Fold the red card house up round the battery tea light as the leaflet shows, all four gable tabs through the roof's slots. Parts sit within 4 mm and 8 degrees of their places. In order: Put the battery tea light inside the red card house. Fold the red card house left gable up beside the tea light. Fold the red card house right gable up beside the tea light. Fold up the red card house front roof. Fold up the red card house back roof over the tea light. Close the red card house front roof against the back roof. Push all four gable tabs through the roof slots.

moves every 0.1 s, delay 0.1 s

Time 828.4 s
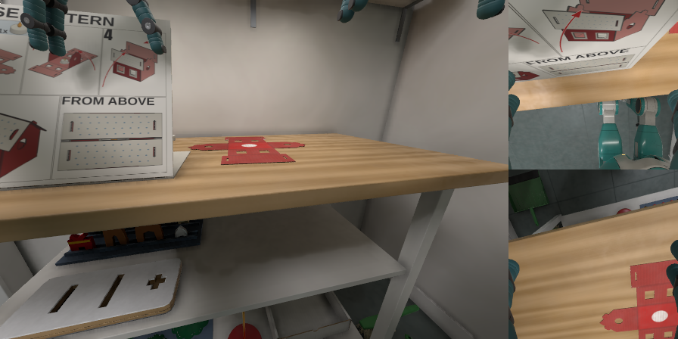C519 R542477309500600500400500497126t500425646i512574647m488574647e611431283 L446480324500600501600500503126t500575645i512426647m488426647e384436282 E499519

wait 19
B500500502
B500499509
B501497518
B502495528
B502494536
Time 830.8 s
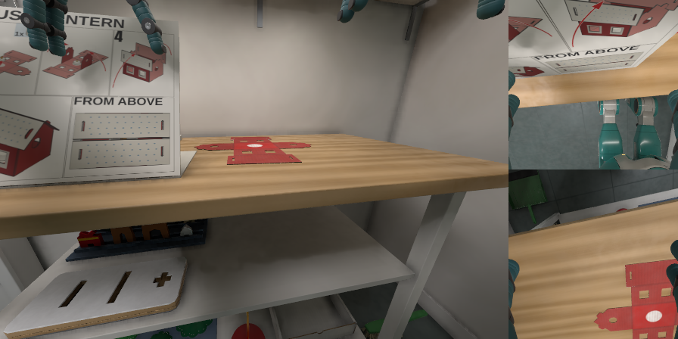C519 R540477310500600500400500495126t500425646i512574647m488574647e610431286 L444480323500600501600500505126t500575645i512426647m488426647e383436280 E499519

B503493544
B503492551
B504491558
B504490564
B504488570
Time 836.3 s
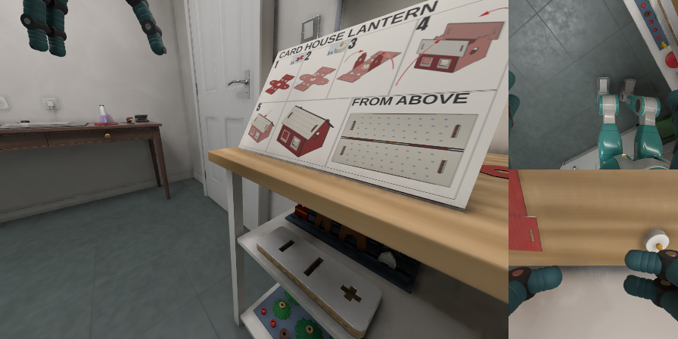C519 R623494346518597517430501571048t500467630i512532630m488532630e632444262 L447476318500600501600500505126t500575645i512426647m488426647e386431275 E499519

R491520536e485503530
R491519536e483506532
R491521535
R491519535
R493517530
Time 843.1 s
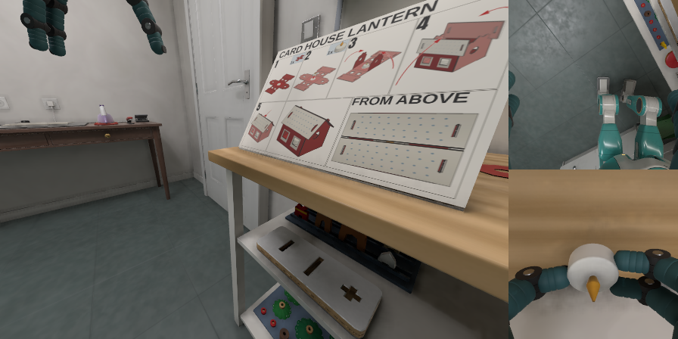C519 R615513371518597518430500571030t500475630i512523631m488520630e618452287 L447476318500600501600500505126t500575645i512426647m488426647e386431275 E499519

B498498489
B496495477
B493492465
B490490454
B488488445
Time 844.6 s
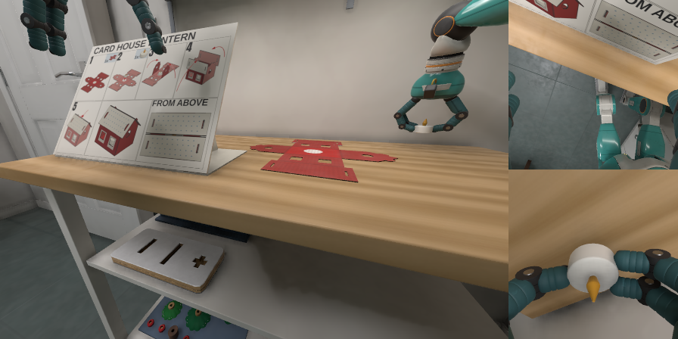C519 R620512368519597518433500574030t500475630i512523631m488520630e619451283 L449475323500600501600500500126t500575645i512426647m488426647e387430283 E499519

B492492461
B495495472
B497497484
hold
hold
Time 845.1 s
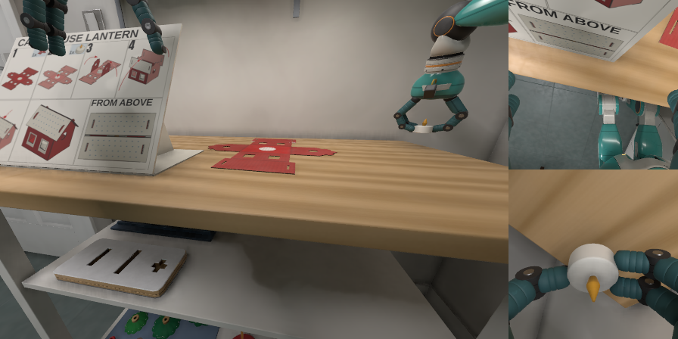C520 R617518369519597518432500573030t500475630i512523631m488520630e617457285 L447481321500600501600500502126t500575645i512426647m488426647e386436280 E499519

hold
hold
hold
hold
R500496500 L500497500e500503503
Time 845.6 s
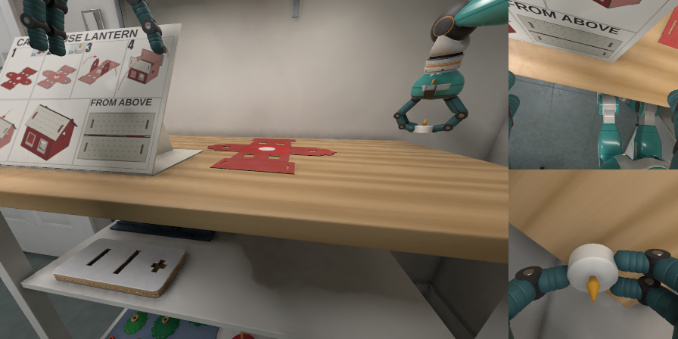C520 R616518370519597518432500573030t500475630i512523631m488520630e617457286 L447481321500600501600500502126t500575645i512426647m488426647e385436280 E499519

R500489500e502502499 L500490500e499504505
R500482500e502501499 L500483500501500500500e500500506
R500478500500500500500e500496499 L500477499e501495506
R500471500501500500500e499491500 L500472499e503491505
R500476500e499490500 L500477500e503490504
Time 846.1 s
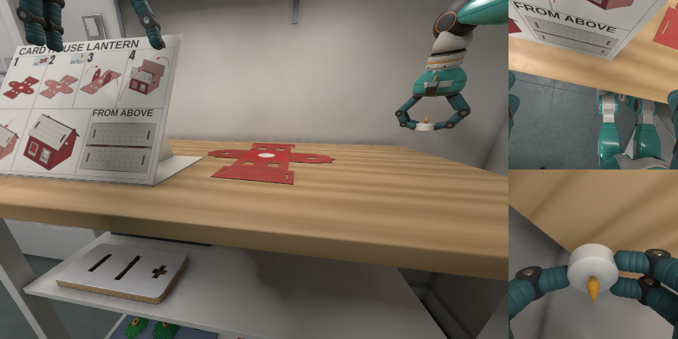C519 R613508370518596519430499571030t500475630i512523631m488520630e616454285 L445471317500600502600500504126t500575645i512426647m488426647e384433277 E499519

R500480500e498489500 L500480500e502489503
R500479500e497486500 L500478500e502486501
R500478500e497486500 L500478500e503485501
R500481500e497488500 L500482500e502488501
R500483500e497489500 L500484500501500500500e501488500
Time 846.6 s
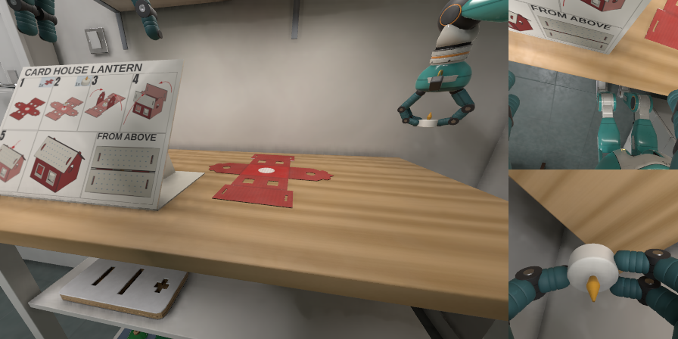C519 R614507369519596519431499572030t500475630i512523631m488520630e615459284 L446470318500600502600500504126t500575645i512426647m488426647e387439280 E499519

R500484500e496489500 L500484500e502487499
R500486500e496489499 L500485500e502488499
R500485500e495489500 L500484500e503488500
R500486499e494490500 L500485500e503489500
R500491499499500500500e491491500 L500489501499500500500e503490499
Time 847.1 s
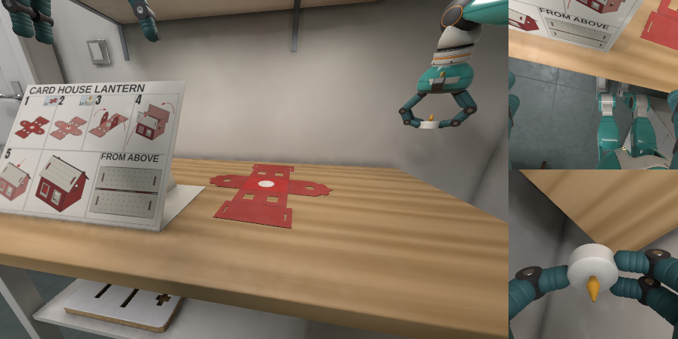C519 R615508367519596519431499573030t500475630i512523631m488520630e613463283 L446471317500600502600500503126t500575645i512426647m488426647e387442279 E499519

R500500500e492498501 L500497501e502496500
R500505500499500500500e496504501 L500503501499500500500e501502501
L500504501
hold
R500496500
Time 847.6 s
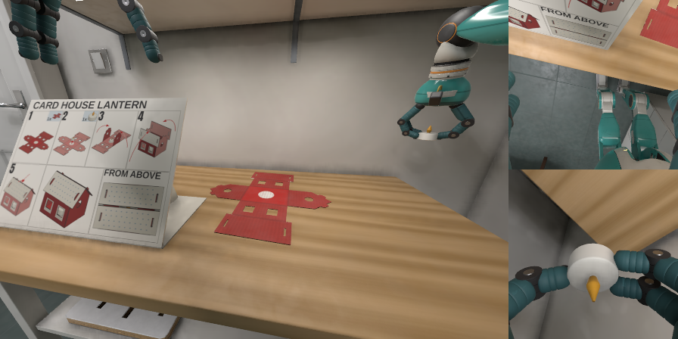C519 R617516366519597518431500572030t500475630i512523631m488520630e613470282 L448478317500600500600500503126t500575645i512426647m488426647e391449278 E499519

Rt500505499i500493496
E488508
E461526
E429547
E406562
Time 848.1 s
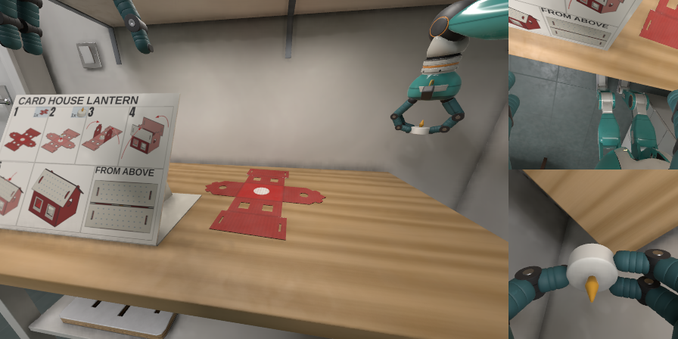C520 R614514369518597518429500571030t500474630i512523630m488520630e611469285 L446477315500600501600500505126t500575645i512426647m488426647e389448276 E496521

E401565
E419554
E450533
hold
hold
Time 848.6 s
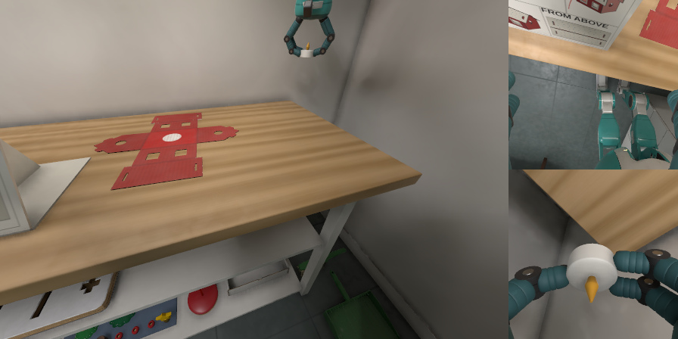C537 R539508406508597525405500532030t500474630i512523630m488519630e574463329 L412471283500600501587500549126t500575645i512426647m488426647e379442222 E470538

hold
hold
hold
hold
L506502510502502501500t500494500i500506500m500506500e503496506
L512504521504503503500t500488500i500512500m500512500e507491513
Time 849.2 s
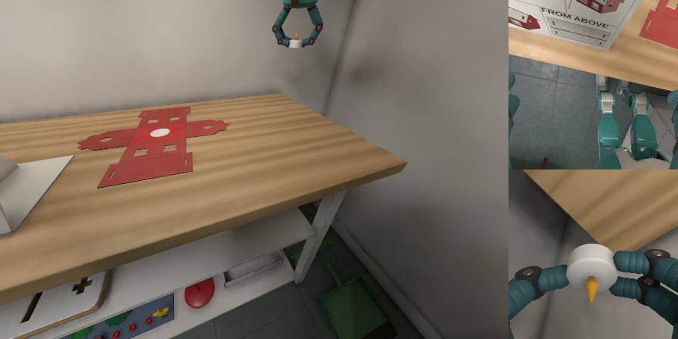C538 R530512406507597525404500528030t500474630i512522630m488519630e569467332 L410475279499600501585500553126t500575645i512426647m488426647e379446216 E468539

L517504533505505504500t500488500i500512500m500512500e512484520
L521503541507506505500t500492500i500506500m500506500e516480524
L522502544508506506500t500496501i500503501m500503501e518486528
L523500545509506505500t500503500i500502500m500502500e519492529
L523500545509507505500t500500499e520499531
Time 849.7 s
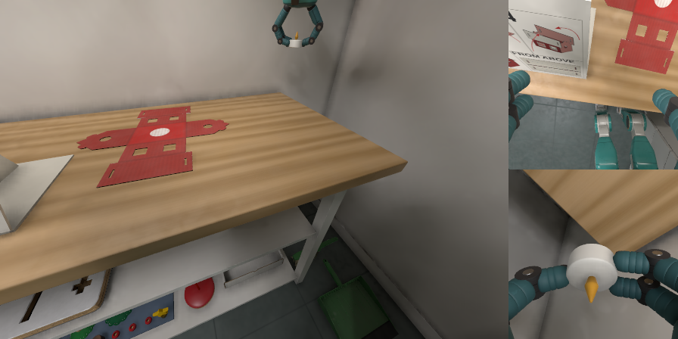C539 R530508412507597525404500529030t500474630i512522629m488519630e568463336 L420472308491598515591502542106t500562646i512439647m488439647e387434238 E468539

L523500545509507505500t500498499i500502499m500502499e522500531
L523502545509506504500t500493501i500504501m500504501
Rt500506497i500494498 L523499544510506504500t500482501i500513501m500513501
L521501542510506504500t500497500i500502500m500502500
L519503539509506504500t500493500i500506500m500506500
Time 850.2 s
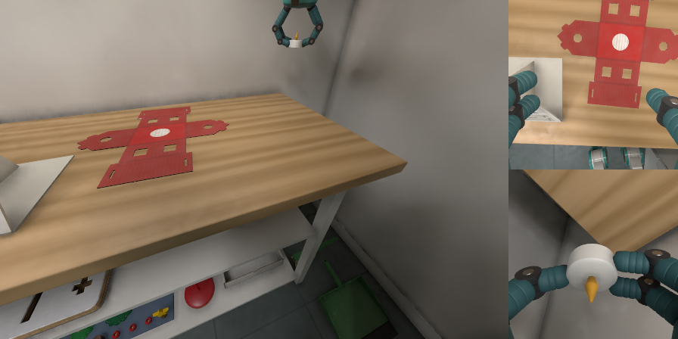C538 R530512406507597525404500528030t500474630i512522630m488520630e569467332 L433477326485594532595504532085t500551647i512448648m488448648e401439247 E468539

L515508531507505503500t500509499i500493499m500493499
L512513523506504502500t500507499
L507519513504503501500e502517507
L503523505503502501500e497518503
L501526502e495515500
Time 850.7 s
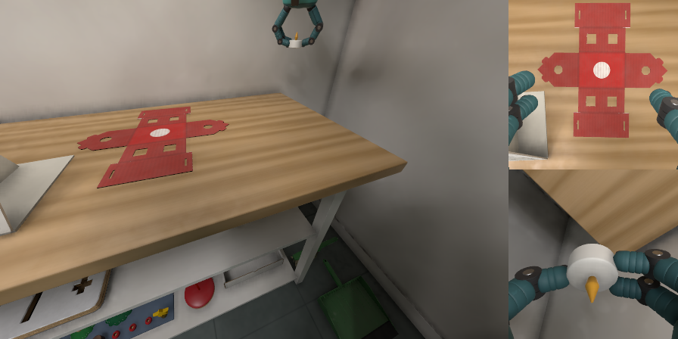C538 R530512406507597525404500528030t500474630i512523630m488520630e569467332 L439484337484590540596505526100t500559646i512442647m488442647e406443252 E468539

L500525502502500500500
L501527502502501500500
L501525502
L501526501501501501500
L501526501502501501500
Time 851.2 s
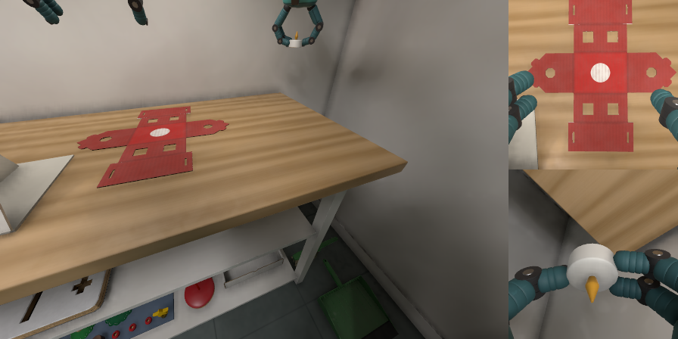C539 R530508412507597525404500529030t500474630i512523630m488520630e568463336 L439494344484589543597505524101t500560645i512442647m488442647e403447259 E468539

L501525502
L501525502501501500500
L501526502501501500500
L501526501502501500500
L501525501502501501500
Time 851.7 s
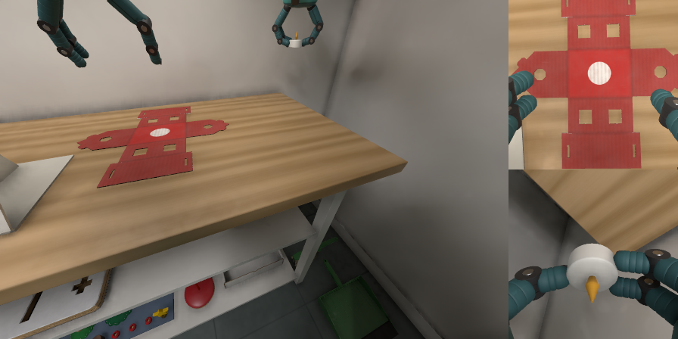C539 R530508412507597525404500529030t500474630i512523630m488520630e568463336 L439508345484587546597506522101t500560645i512442647m488442647e402455259 E468539

L501526502501501501500
L501526502501501500500
L501526502502501500500
L501526502502501501500
L501524502502501501500
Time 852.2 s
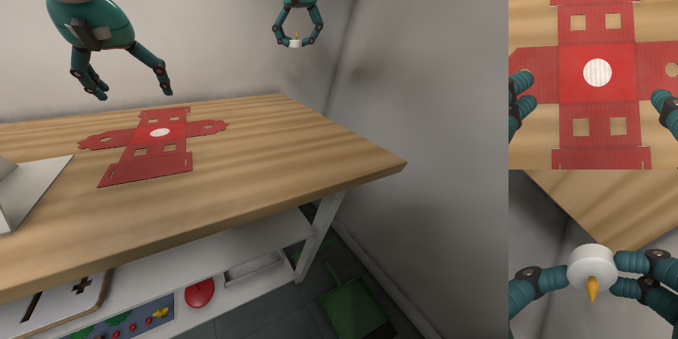C539 R530508412507597525404500529030t500474630i512523630m488520630e568463336 L440522346484586549598506521101t500560645i512442647m488442647e402463259 E468539

L501521501
L501518501501501500500
L500513501
L500508500
L500504500
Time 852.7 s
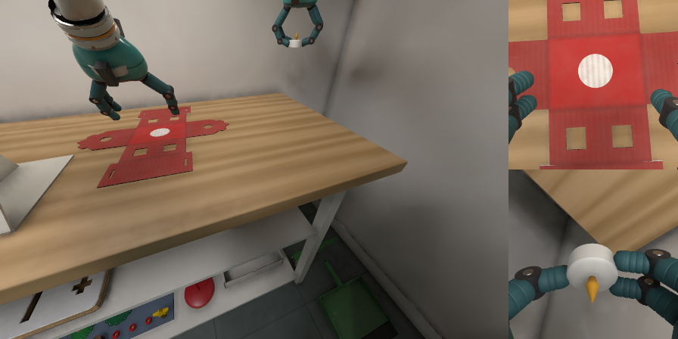C539 R530508412507597525404500529030t500474630i512523630m488520630e568464336 L440532347484585551598506519101t500560645i512442647m488442647e403469260 E468539

L500502500
hold
hold
L500515503
L500529506500501500500
L500531505
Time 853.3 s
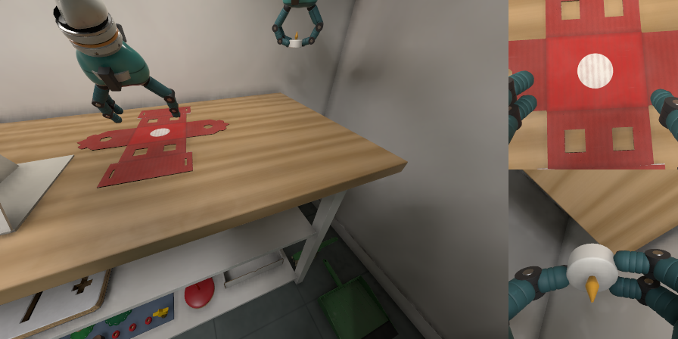C539 R530508412507597525404500529030t500474630i512523630m488520630e568464336 L440537348485585550598507519101t500560645i512442647m488442647e405473260 E468539

L500523502
L500512500501500500500
hold
hold
hold
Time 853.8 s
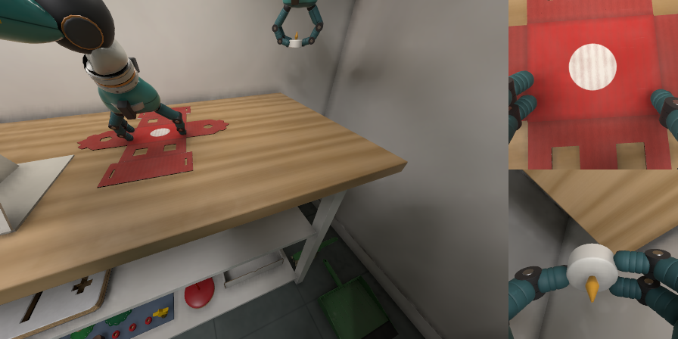C539 R530508412507597525404500529030t500474630i512523630m488520630e568463336 L440545349485585551598506518101t500560645i512442647m488442647e406477260 E468539

L500502500
L500505500t500501500
L500507500
L500508500
hold
L499509500
hold
Lt500502500
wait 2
L500509499
L502509499498499501500
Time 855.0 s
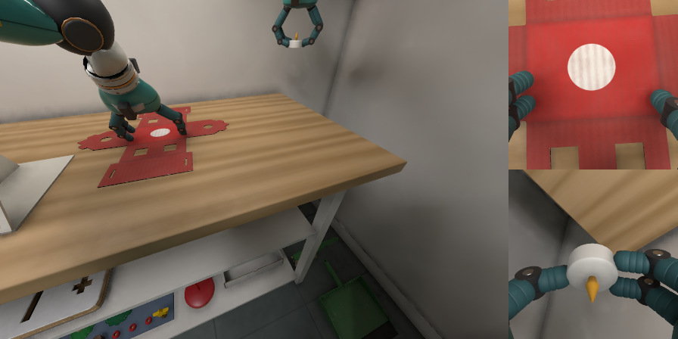C538 R530512407507597525404500528030t500474630i512523630m488520630e569468332 L441549343485584552598506519101t500559645i512442647m488441646e407481254 E468539

L507509498498498501500t500503501
L514509496498498501500
L522509494498498501500t500505500
L528509492498497501500m500503501
L531509490498497501500t500506499
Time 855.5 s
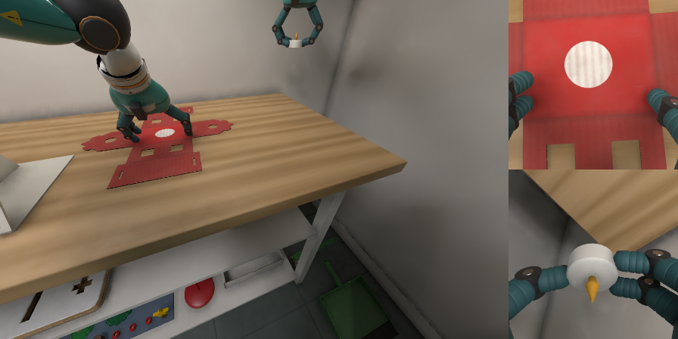C539 R530508412507597525404500529030t500474630i512523630m488520630e568464337 L446545348484585551597506522099t500557647i512442647m488439646e408478262 E468539

L532509488498497501500t500507499m500504501
L531509487499497501500t500508499
L531509486499497501500t500508498m500504501
L530509485498497501500t500508498
L530509485498497500500t500508498
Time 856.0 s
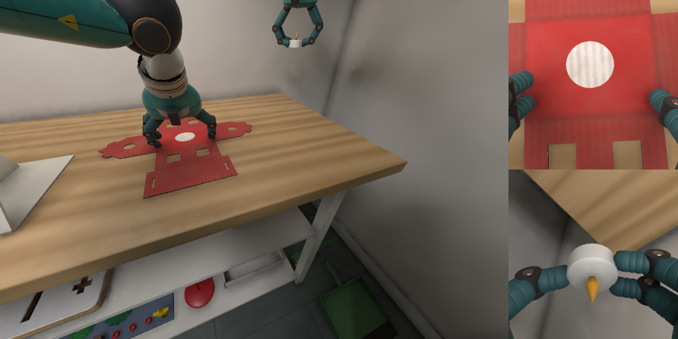C539 R530508412507597525404500529030t500474630i512523630m488520630e568464337 L461545342480584550596506528100t500559646i512442647m488441646e416480266 E468539

L529508484498497500500m500503501
L528508483498497500500
L528508482498497500500t500507499
L528508481498497499500t500507499
L527508480499497499500
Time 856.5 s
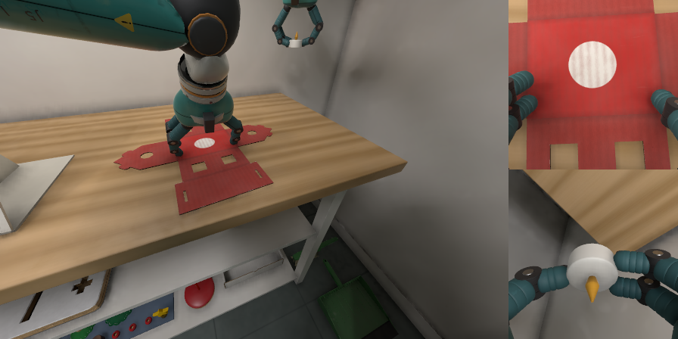C539 R530508412507597525404500529030t500474630i512523630m488520630e568464336 L475545334477585548594507534101t500560645i512442647m488442647e424481269 E468539

L526508479499497500500m500501501
L524508480499497500500m500500501
Rm500498499 L519508483498497499500m500499500
L514508487498498499500
L510508490t500505499
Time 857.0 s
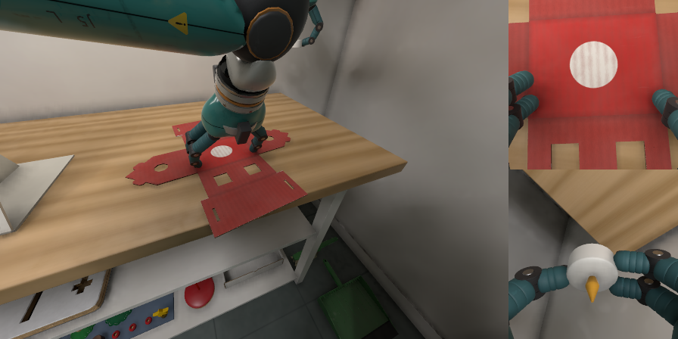C539 R530508412507597525404500529030t500474630i512523630m488520630e568464336 L486545326474585546592507539102t500561645i512442647m488443647e432484271 E468539

L506508493m500498500
Lm500497500
hold
Lt500504499
Lm500496499
R497502496500502500500 L501503497498500499500t500501500i500508500m500507500
R492506487500505500500 L500494497497500497500t500499500i500511500m500511500
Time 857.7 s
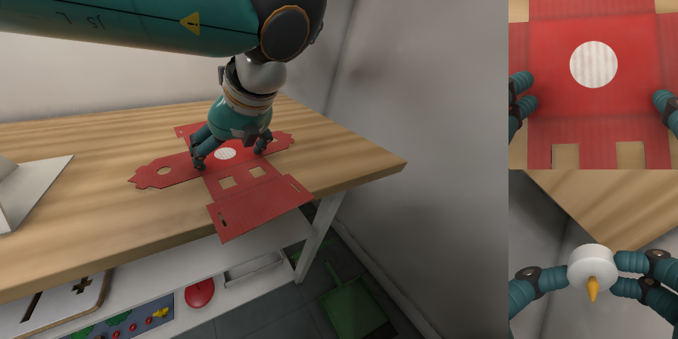C539 R530508411507597525404500530030t500475630i512523630m488520630e569464336 L488545324474585546591507540102t500562645i512443647m488443646e434484271 E468539

R487509477500509500500 L497483498496499496500i500511499m500512500
R482512469500512500500 L495474499495499495500i500511496m500512496
R479515464500514500500 L493473499493499495500i500512491m500512490
R477516462499515500500 L491474498493499495500i500514485m500513484
R478516462499515500500 L488479497494499494500t500495501i500504499m500503499
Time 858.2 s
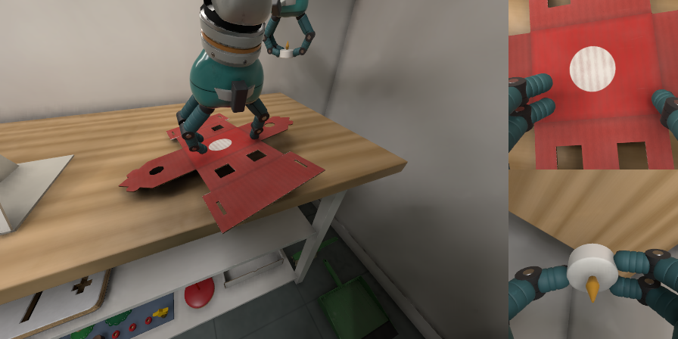C539 R521514396512596524412499548030t500475630i512523630m488520630e572468335 L485535322480591537591503541082t500561645i512461641m488462641e429479271 E468539

R478517463499515499500 L483485496494499494500t500491501i500498506m500498507
R478516463499515499500 L479491494493499495500t500488501i500498509m500498510
R478516463500515500500e490507500 L475497492493499495500t500490500i500502504m500502504
R478516463500515500500e490497502 L472500492494499494500t500493500i500504501m500504501
R477515463500515500500e487495503 L471500492494499494500t500497500
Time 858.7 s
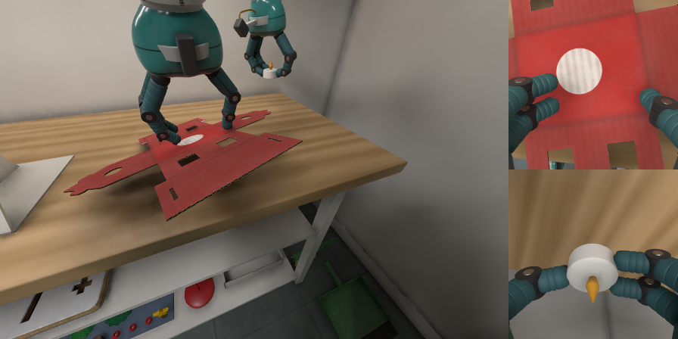C538 R510527370518596519428499570030t500475630i512523630m488520630e569479330 L476533313489596526590499543068t500549646i512463644m488463644e419481261 E468539

R477517462499515500500e485497503 L472501491494498494500
R478515463499515501500e483497502 L473499492494499494500
R478516463500515500500e481500501 L472501491493499495500
R477515463500515500500e479501501 L471501492494499495500t500494500i500505493m500505493
R478516463499515500500e478503500 L472502492494499494500i500505492m500505492
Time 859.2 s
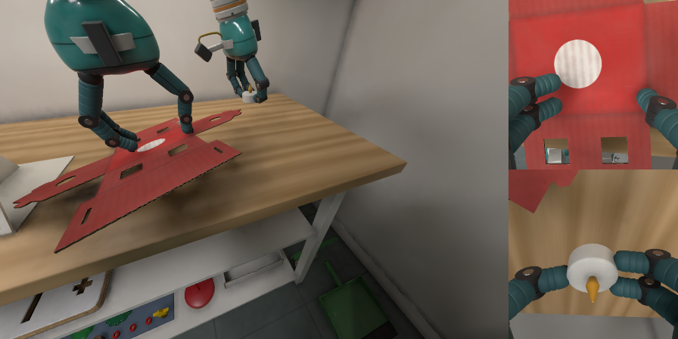C538 R498536349523596514450500587030t500475630i512523630m488520630e560477332 L460533308499599514589494546064t500547646i512465644m488466644e405482252 E468539

R478516463500515501500e478507499 L473501492494499494500i500504492m500504492
R480517466500514501500e478504499 L475504492495499495500t500495499i500503492m500503492
R483518470499511500500e480505498 L479511493496499497500t500501496i500496496m500495496
R486515478499507500500 L483513495497499498500t500496491i500498496m500497496
R491515485500504500500 L488514496498499498500t500494486
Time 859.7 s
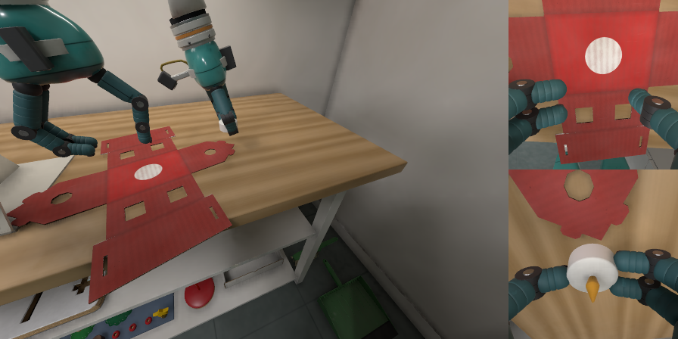C538 R487544330525597507473500596030t500475630i512523630m488520630e548479331 L447536304508600506587490548053t500540644i512470633m488470633e396483243 E468539

R495512491500502500500 L492512498t500492490i500498500m500498500
R497508494500501500500 L496507499t500496499i500501498m500502498
R498505497 L498503499t500503502i500500499m500501499
Lt500500497m500501499
Lt500499496i500501500m500501500
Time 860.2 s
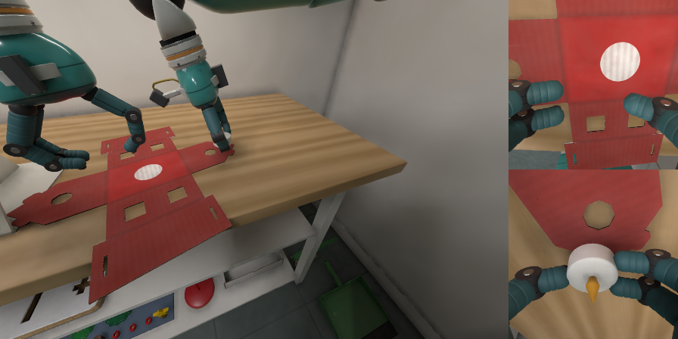C538 R485549326525597507476500597030t500475630i512523630m488520630e544483330 L444540303509599504587490549046t500533631i512470630m488470630e394486240 E468539

Lt500495496i500503499m500503499
Lt500500499i500501500m500501500
R504500502 L501501500t500504504i500489511m500490511
R511499506 L502501500502500502500t500514513i500485515m500485515
R519497511 L504502500504500504500t500525514i500474514m500474514
R526496516 L506502500505501506500t500522509i500481507
R529496518 L507503500506501506500t500514503i500486503m500486503
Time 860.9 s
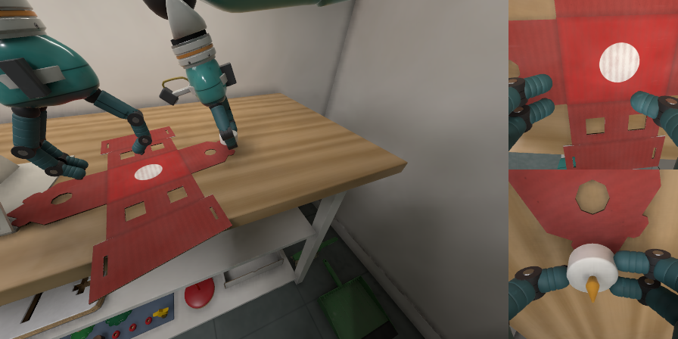C538 R489548329525597507476500597030t500475630i512523630m488520630e549482331 L445541303507600507587491548073t500545642i512455644m488455644e395486240 E468539

R530495519 L506503500507500506500
R530496519 L506503499506500506500t500503500m500497500
R530496518 L507503500506500506500
R530495518e528487499 L506503500506500506500
R531495519 L506503499506500506500
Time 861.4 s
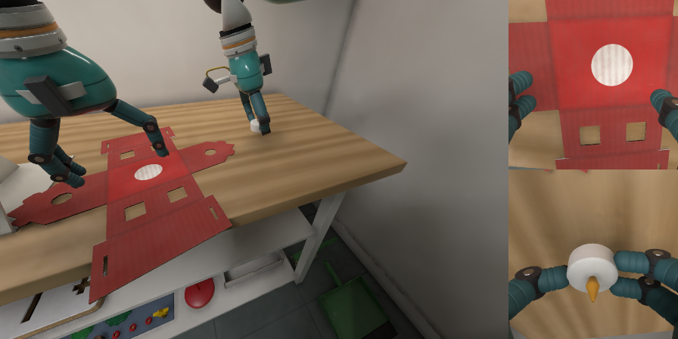C538 R507546340525597506476500597030t500475630i512523630m488520630e568476331 L448543303494598520588496547102t500560646i512441647m488441647e396487241 E468539

R528496518 L506502500507500507500
R523497514 L507502500507501507500
R516497510 L507503500506501506500
L506504500506500506500
R502500501 L506504499506500506500
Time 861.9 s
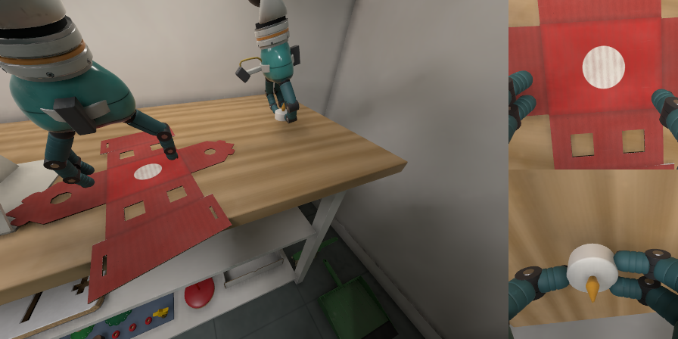C539 R518540353525597506477500597030t500475630i512523630m488520630e575469334 L450539309484594531589501545103t500561646i512441647m488441647e397484250 E468539

R500501500 L506503499506500506500
L506503500506500506500
L507503500507501506500
L505506500505500505500
L503510500503500503500
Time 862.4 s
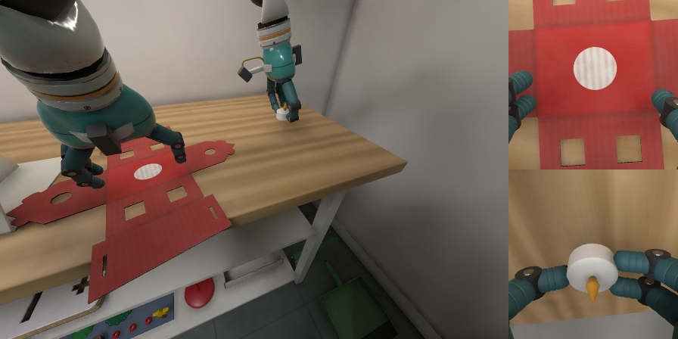C539 R519540353525597506477500597030t500475630i512523630m488520630e576469334 L454541309473586543589506545103t500561646i512441647m488441647e402486253 E468539

L500511500
L500509499
L500506500
hold
hold
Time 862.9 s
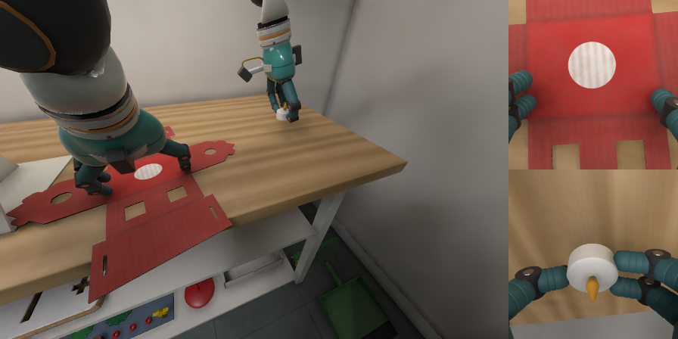C538 R519544348525597506476500597030t500475630i512523630m488520630e577473330 L455549304471585545589506546102t500560646i512441647m488441647e404492247 E468539

hold
R500500500
hold
L500504500
L500506500
L499506500t500500499
L499507499
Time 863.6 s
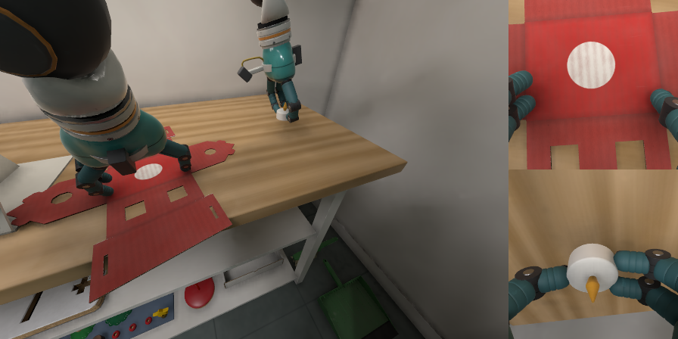C538 R519544348525597506476500597030t500475630i512523630m488520630e577473330 L455549304471585545589506546102t500559646i512441647m488440646e404493247 E468539

hold
L499507499t500501500m500502501
L499508499
hold
Lt500501501m500503501
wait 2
L500508500498500500500
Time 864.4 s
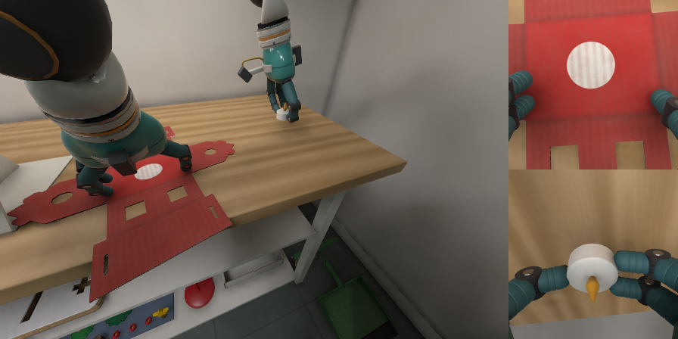C538 R519544348525597506476500597030t500475630i512523630m488520630e577473330 L455550304471584545589506546102t500560645i512441647m488440646e404493247 E468539

L502508500
L507508501m500504501
L514508504m500505501
L521508507497501501500t500503500m500506501
L526507508t500504500m500507501
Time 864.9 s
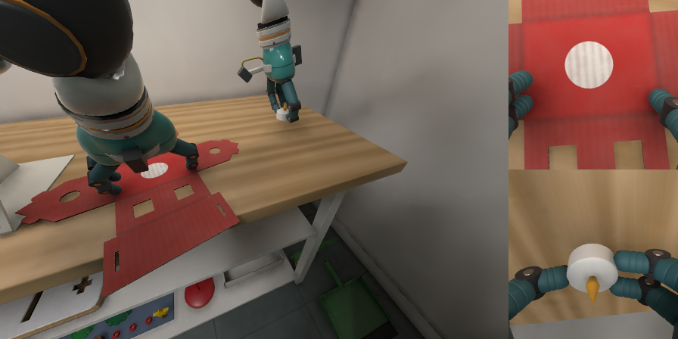C538 R519544348525596506476500597030t500475630i512523630m488520630e577473330 L459550306472585545589505546102t500558646i512441647m488438646e406493248 E468539

L529507509498502501500
L531507510499503501500t500504500m500507501
L532508510
L532507510498502501500
L532507510498503501500
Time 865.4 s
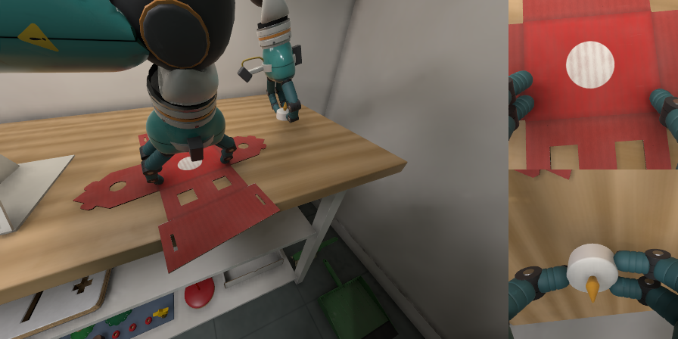C538 R519544348525596507476500597030t500475630i512523630m488520630e577473330 L474550311473585545590505543102t500559646i512441647m488440646e419494256 E468539

L531508510t500504499m500507501
L529508509498502501500
Ri500493496 L524507507498502501500m500508502
L518507505
L512507503
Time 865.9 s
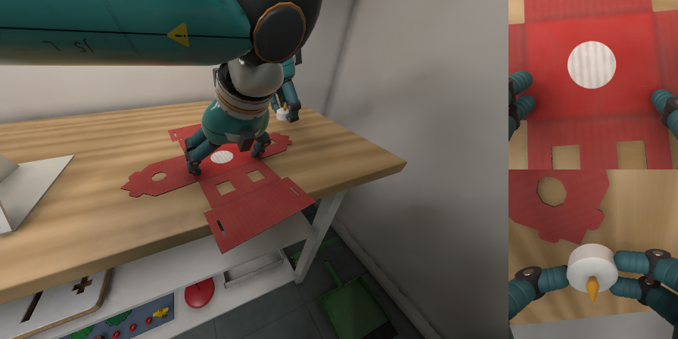C538 R519544348525596506476500597030t500475630i512523630m488520630e577473330 L488550316474585546591506541103t500560645i512441647m488441646e433494262 E468539

L508507501499501500500
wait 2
Lm500508501
hold
L502503500
L502494500
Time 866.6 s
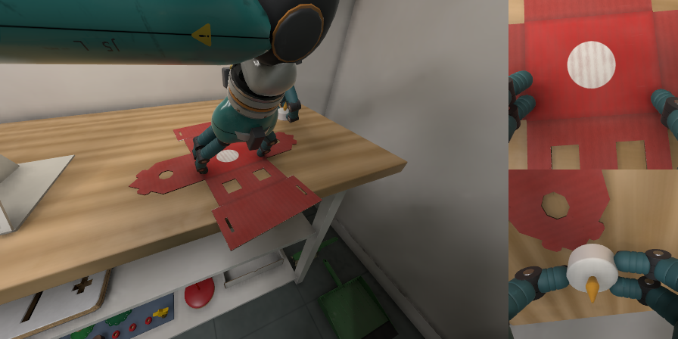C538 R519544348525597506476500597030t500475630i512523630m488520630e577473330 L490550317474585546591506540103t500560645i512441647m488441647e436494263 E468539

L501487500499501500500e499482506
L500482500t500499500e498477507
L499487500m500502500e499486504
L500495500t500496501
Lm500501500
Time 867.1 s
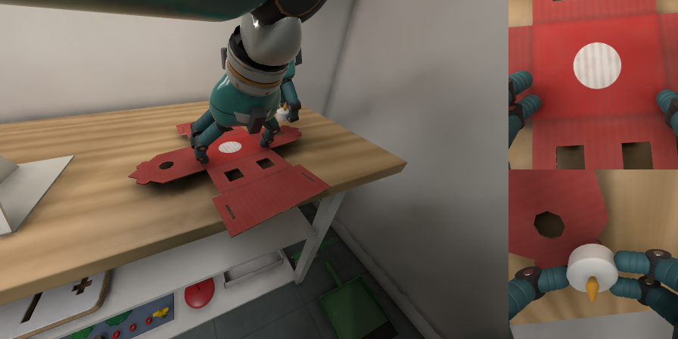C538 R519544348525597506476500597030t500475630i512523630m488520630e577473329 L491543317475586545592507539105t500565645i512441647m488445647e435487265 E468539

Lt500495501m500500499
Lt500495501
Lt500495501m500501500
L500506499t500495501m500500501
L500512499
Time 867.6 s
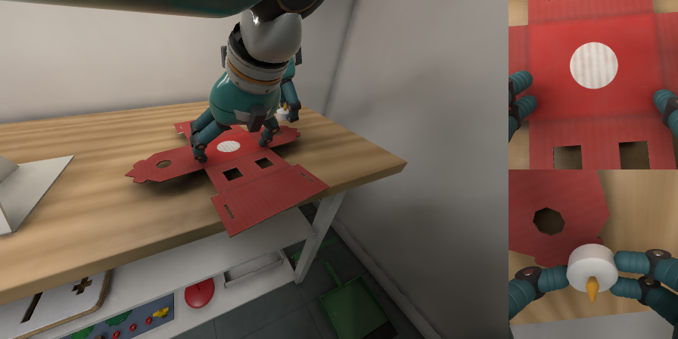C538 R519544348525597506476500597030t500475630i512523630m488520630e577473329 L491544316475586545592507539103t500561646i512441647m488442646e435488265 E468539

L500513500t500495500
L500511501t500497500i500501500m500501500
L500507500t500500499i500509500m500499500
L500504500t500492501i500505501m500506501
L500502500t500481501i500513501m500515501
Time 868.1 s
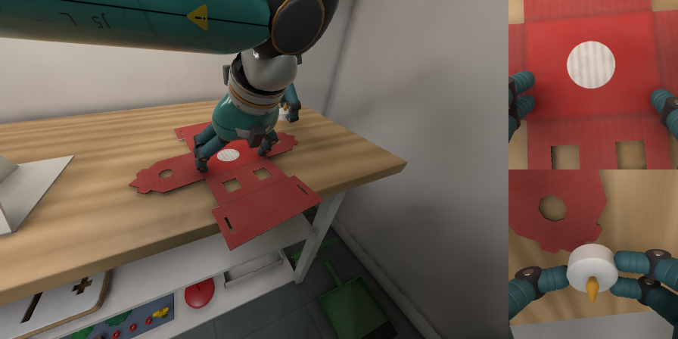C538 R519544348525597506476500597030t500475630i512523630m488520630e577473329 L491549316475586545592507539098t500559646i512446647m488441647e436490264 E468539

Lt500470499i500518501m500523501
Lt500475498i500517500m500519500
hold
L500502499t500491499i500502500m500508500
Lt500501500i500493501m500500501
